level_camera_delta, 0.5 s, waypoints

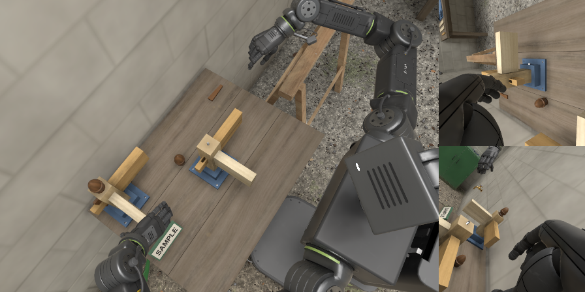R 71 781 570, -37 92 -15, -73 -39 -55, 26, tips 13 13 105, 13 67 105, 6 37 63, -8 34 55, -18 33 50. L -237 797 98, -50 76 42, -82 -27 -50, 81, tips 12 22 97, 17 -101 97, 3 -101 98, -11 -102 95, -24 -98 78. Base. Camera 1147, -5 93 36, 100 6 0

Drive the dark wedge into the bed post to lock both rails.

R461574536481539478484t500506499i500491499m499500500r500501500l500500499 L500500500t500500500i500500500l500499499 B500500500
